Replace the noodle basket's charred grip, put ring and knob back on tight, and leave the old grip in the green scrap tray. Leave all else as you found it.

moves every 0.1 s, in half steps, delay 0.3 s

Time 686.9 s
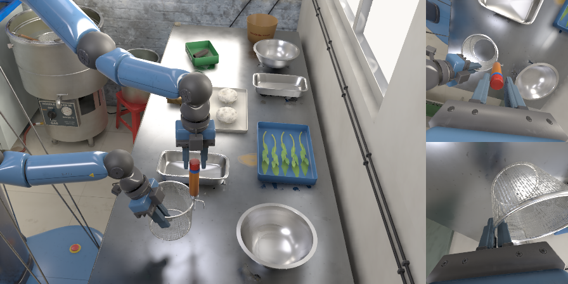C540 R479729431550587493522495597010e370674428 L497685444500600500596500528034e431629490

L500498500500394500500
L500498500500394500500
L500500500500394500500
L500500500500394500500
L500500500498394500500
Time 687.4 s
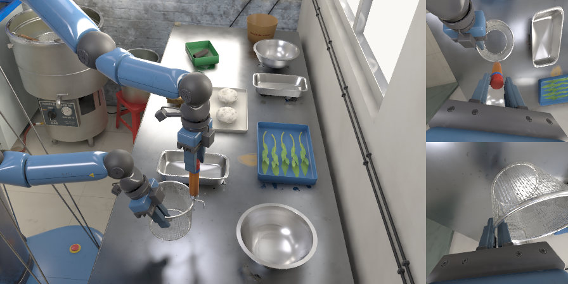C540 R479729431550587493522495597010e370674428 L497685444500600500516500599034e431629490

L500500500498394500500
L498500502500394500500
L500498500500394500500
L500500500500394500500
L500500500500396500500
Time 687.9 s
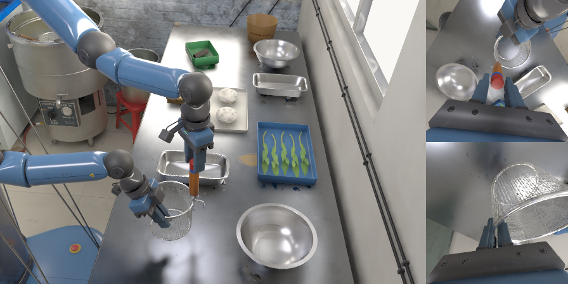C540 R479729431550587493522495597010e370674428 L497685444500600500424500566034e431630490

L500500500500396500500
L500500500500394500500
L500500500500394500500
L500500500500400500466
L500498500500436500500
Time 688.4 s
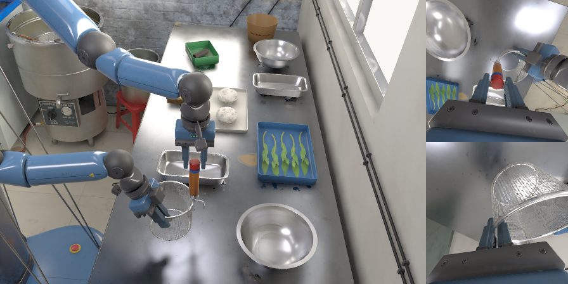C540 R479729431550587493522495597010e370674428 L497685444500600500402500480034e431629490

L500498500500474500500
hold
hold
hold
hold
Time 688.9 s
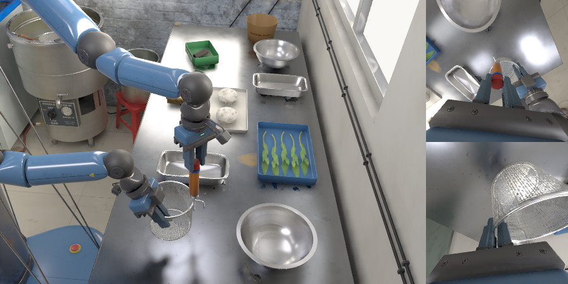C540 R479729431549587493522495597010e371674428 L497685444500600500424500436026e431629490

L500500500500544500500
L500500500500590500500
L500500500500606500500
L500500500500608500500
L500500500500606500500
L500500500500606500500
L500500500500608500500
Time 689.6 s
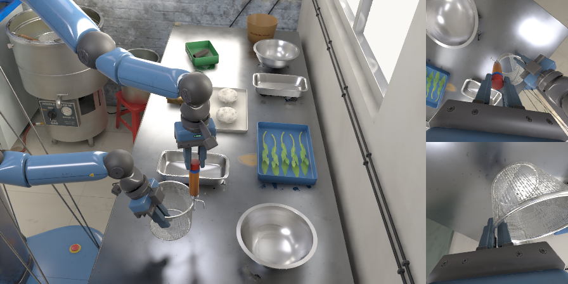C540 R479729431549587493522495597010e371674428 L497685444500600500400500505026e431629490

L500500500500608500500
L500500500500608500500
L500500500500608500500
L500500500500606500500
L500500500500606500500
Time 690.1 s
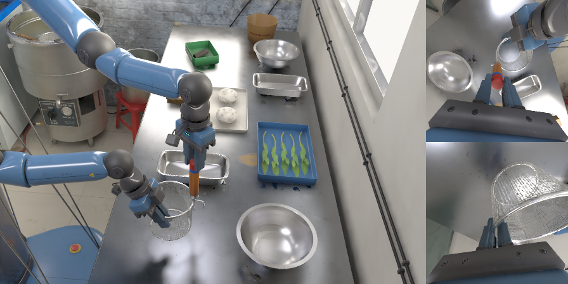C540 R479729431549587493522495597010e371674428 L497685444500600500453500588026e431629490

L500500500500608500500
L500500500500608500500
L500500500500606500500
L500500500500606500500
L500500500500608500500
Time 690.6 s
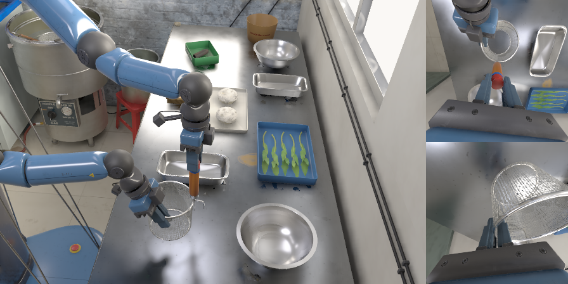C540 R479729431549587493522495597010e371674428 L497685444500600500542500591026e431630490

L500500500500608500500
L500500500500608500500
L500502500500608500500
L500502500500606500500
L500502500500606500500
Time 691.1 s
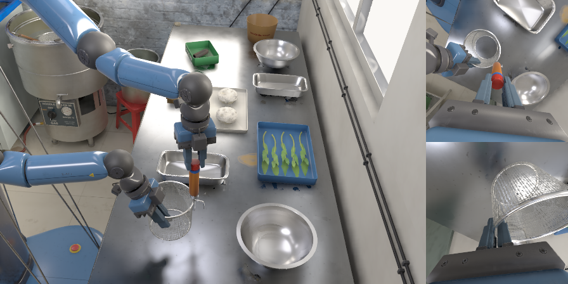C540 R479729431549587493522495597010e370674428 L497685444500600500599500511026e431629490

L500502500500608500500
L500502500500608500500
L500502500500608500500
L500502500500608500500
L500502500500606500500
